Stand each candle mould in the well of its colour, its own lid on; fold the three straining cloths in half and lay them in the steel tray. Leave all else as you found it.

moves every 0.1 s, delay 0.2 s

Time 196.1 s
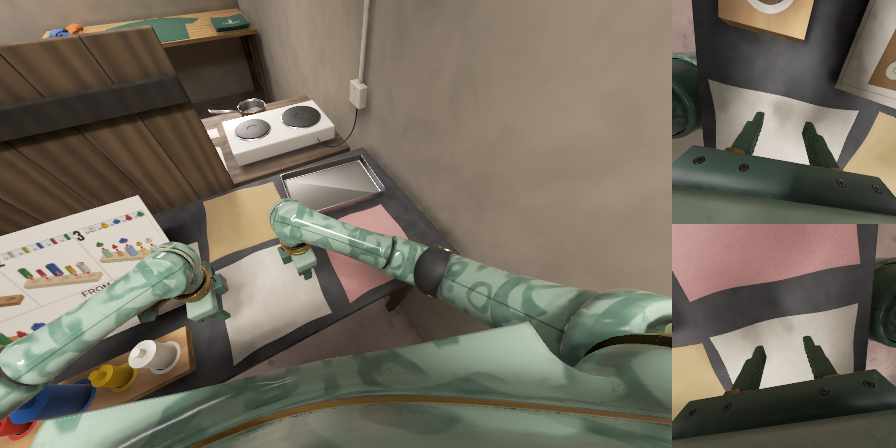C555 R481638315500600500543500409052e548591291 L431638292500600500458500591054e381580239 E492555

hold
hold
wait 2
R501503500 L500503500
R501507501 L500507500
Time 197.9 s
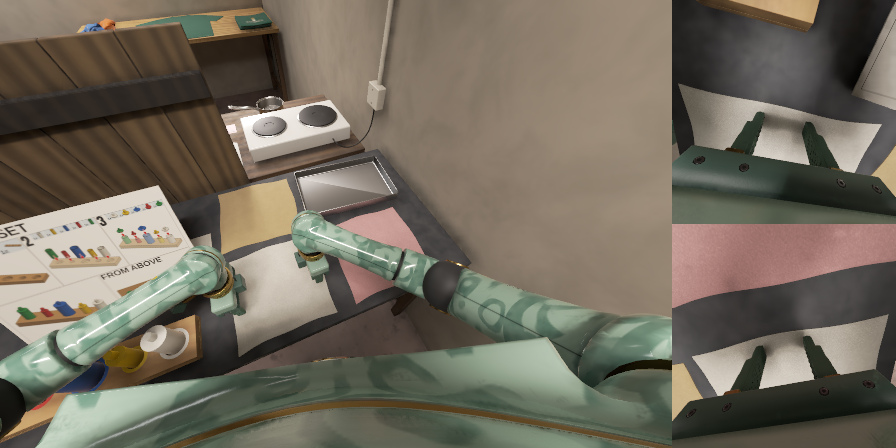C555 R486651318500600500539500408053e551593286 L434651296500600500462500592054e386585242 E494555

hold
hold
R500502500500500500493 L500503500500500500494
hold
hold
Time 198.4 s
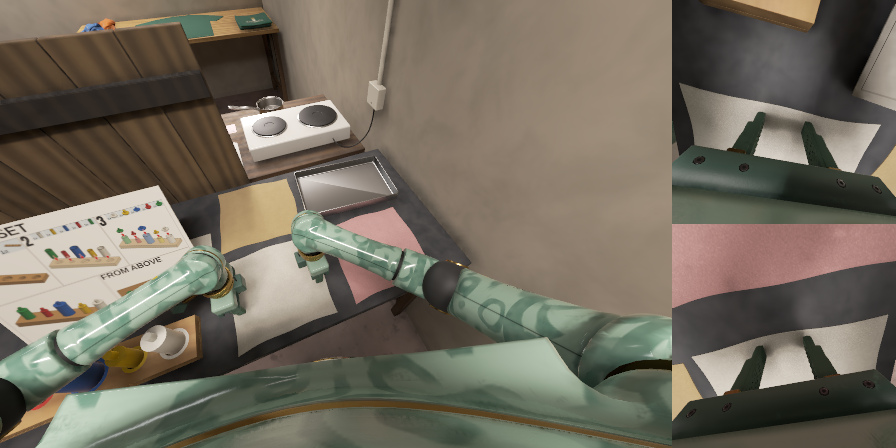C555 R486651318500600500539500408052e550593286 L434651296500600500461500592047e386585242 E494555

hold
R501502500501500500495 L500503500500500500494
hold
R500502501500500500500
hold
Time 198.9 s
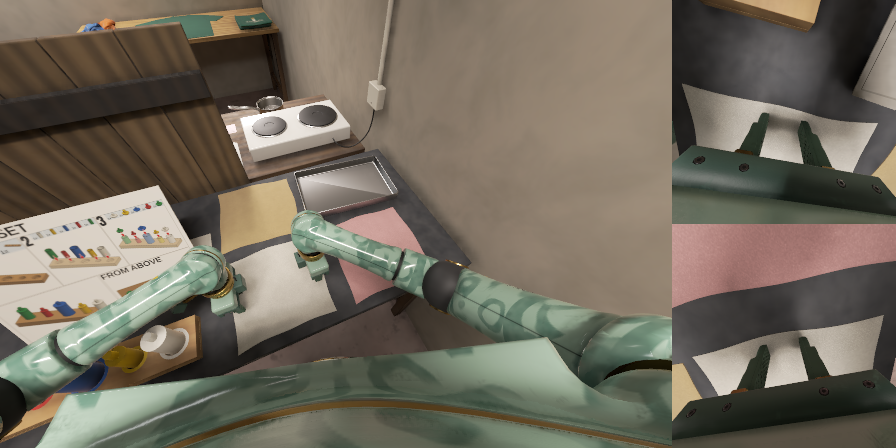C555 R486651317500600500539500408041e551593286 L434651296500600500461500592042e386586242 E494555

R500502501500500500494 L500503500500500499494
hold
hold
R501502500
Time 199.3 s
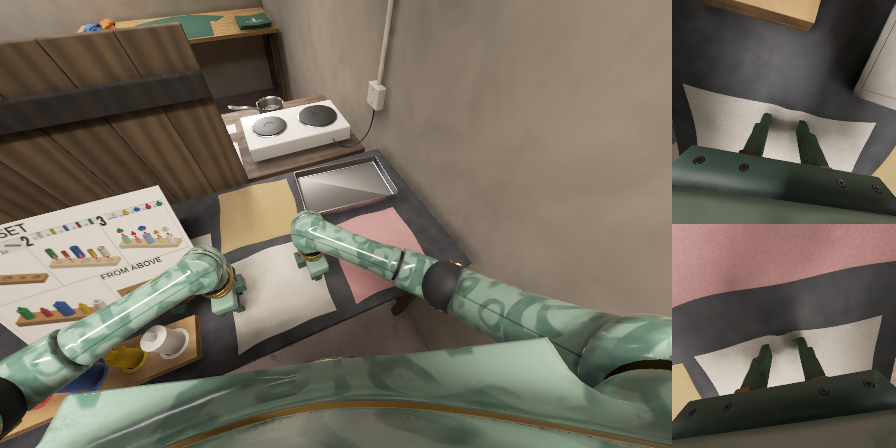C555 R486651318500600500539500408036e550593286 L434651296500600500461500592036e386585242 E494555

R501502500500500500495 L500503500500500500495
hold
hold
hold
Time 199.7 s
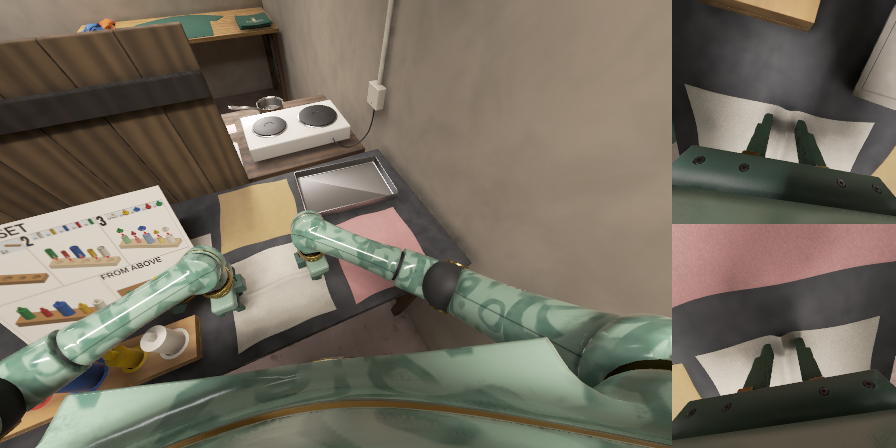C555 R486651317500600500539500408031e550593286 L434651296500600500461500592032e386585242 E494555

R500502501500500500494 L500503500500500500494
hold
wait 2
R501502501501500500495 L500503500500500500494
hold
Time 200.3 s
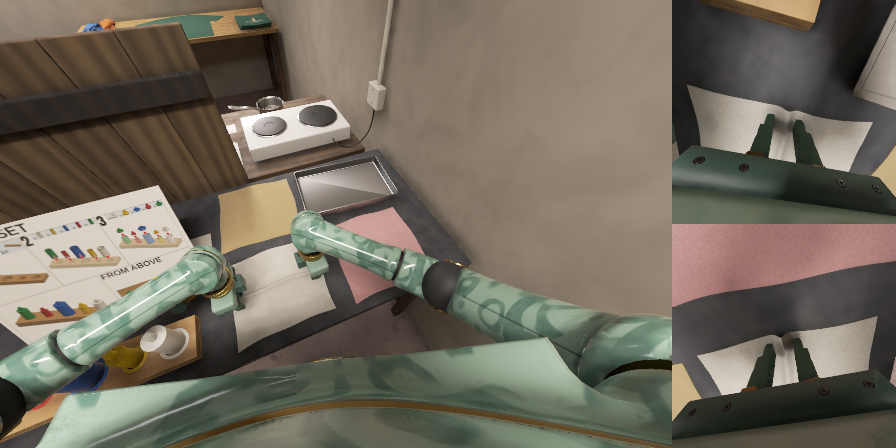C555 R486651317500600500539500408026e550593286 L434651296500600500461500592027e386585242 E494555

R501502500
hold
R501502500500500500495 L499503500500500500494
hold
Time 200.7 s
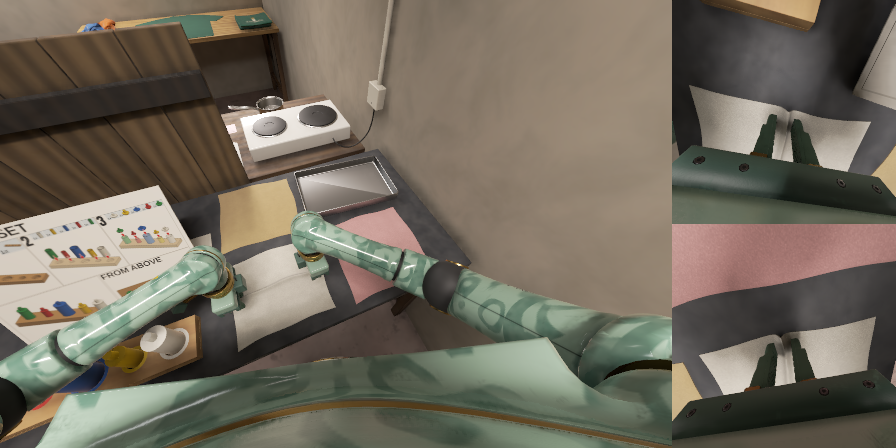C555 R486651317500600501539501408021e551593286 L434651296500600500461500592022e386586242 E494555

hold
hold
hold
R500500500 L500500500
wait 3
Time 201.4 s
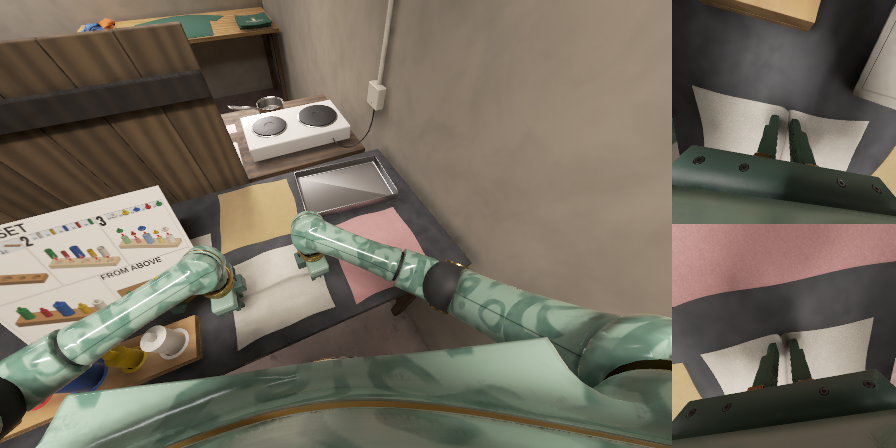C555 R486651317500600500539500408016e551593286 L434651295500600500461500592016e386585242 E494555

hold
R500501500500500500496 L500501500500500500496
R500502500500500500492 L500502500500500500492
R500502500500500500494 L500502500500500500493
hold
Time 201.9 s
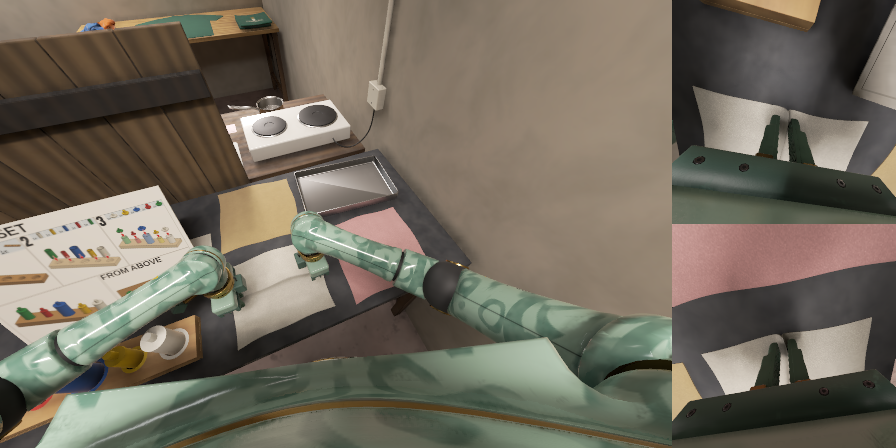C555 R486651317500600500539500408007e551593286 L434651295500600500461500592006e386585242 E494555

R500502501500500500495 L500502500500500500495
hold
hold
hold
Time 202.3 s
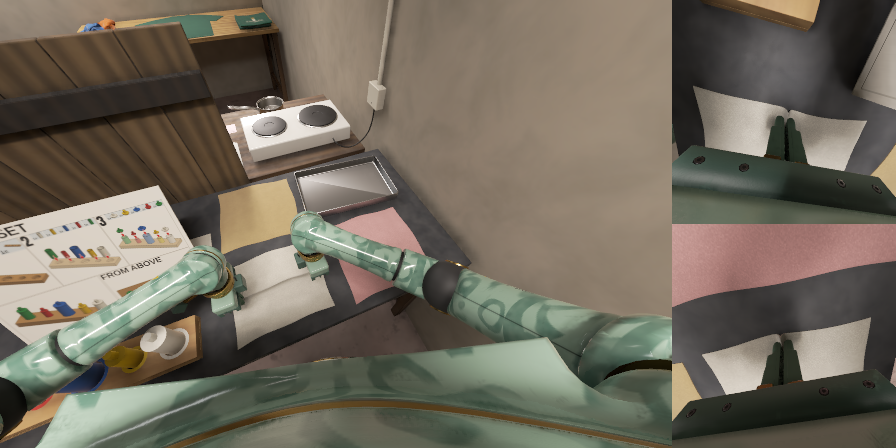C555 R486651317500600500539500408002e550593286 L434651296499600501461499592002e386586242 E494555

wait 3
R500498501 L500498500
R500493501 L500493500500501499500
R500485500500501501500 L500485500
R500480500 L500480500
R500476500 L500476500
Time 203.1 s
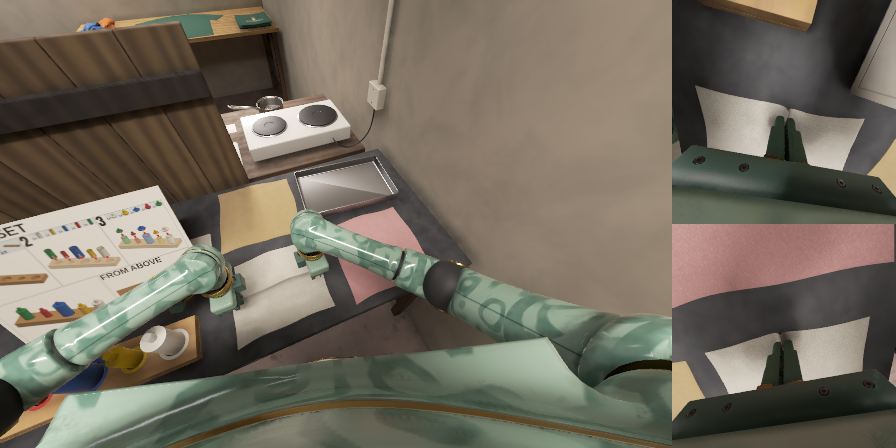C555 R486649317500600500539500408002e551593286 L434649295500600501462500592002e385585242 E494555

R500475500 L499475501499500500500
R500474501 L499474501
R500473501 L500474501
R500473502 L500473501500500501500
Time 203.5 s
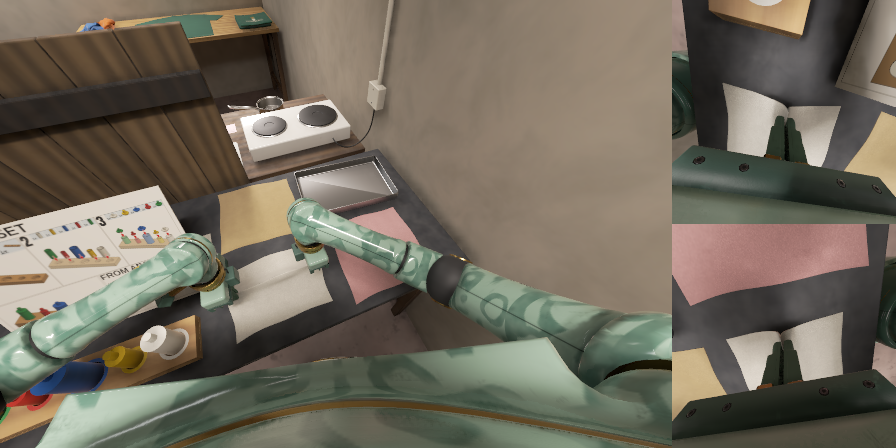C555 R486639317499600501538501408002e552592288 L434639296500600500462500592002e382581244 E494555

R500474502501500500500 L500473502501500501500
R501474503502500500500 L500474504502500501500
R501474504502500500500 L500474505502500501500
R500474505502500501500e500490510 L500474505502500501500
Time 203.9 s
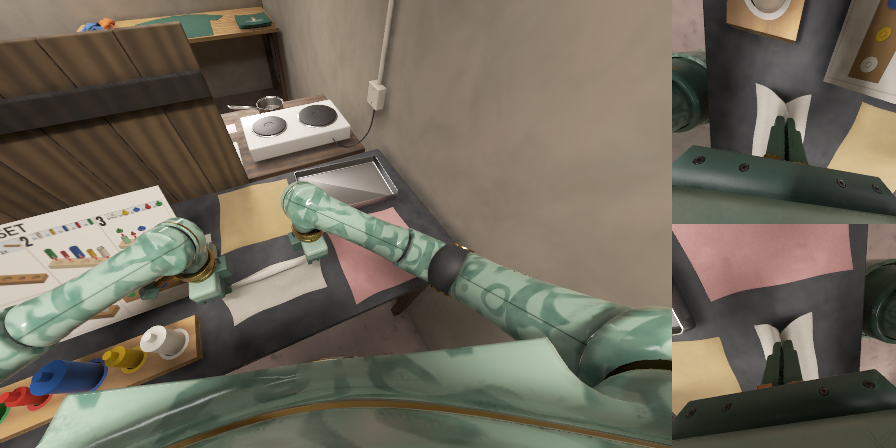C555 R486627318499600502538502408002e552588292 L434627297500600502462498592002e380576248 E494555

R500475506503500501500 L500475506503500501500
R500478506503500501500 L500479505503500501500e499494508
R500483504502500501500 L500483504502500502500
R500488503502500501500 L500488503502500501500
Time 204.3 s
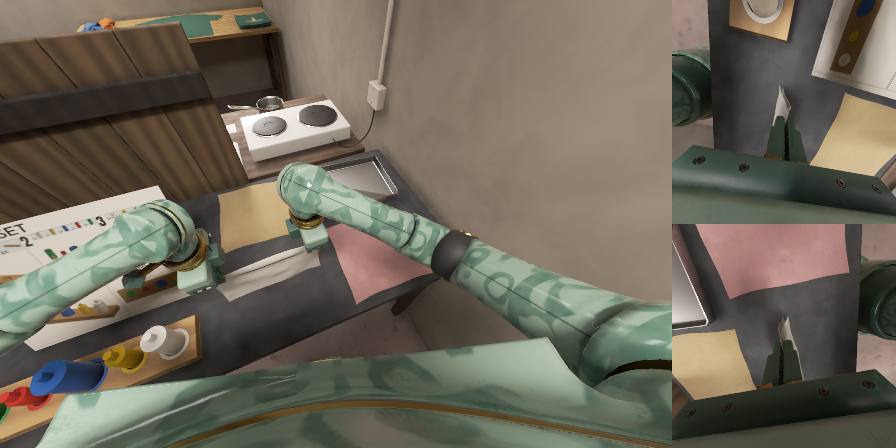C555 R486616321497600506538507408002e552584296 L434616299498600506462494592002e378571252 E494555

R501492502e503492506 L500492502
R501496501e502493505 L500496501
hold
L500500500
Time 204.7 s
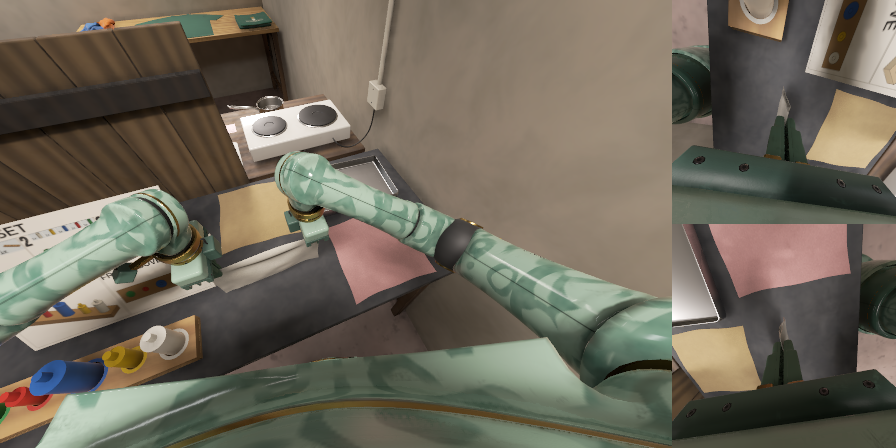C555 R486612322496600508538509408002e553580300 L434612300497600508462492592002e377569254 E494555

hold
hold
hold
hold
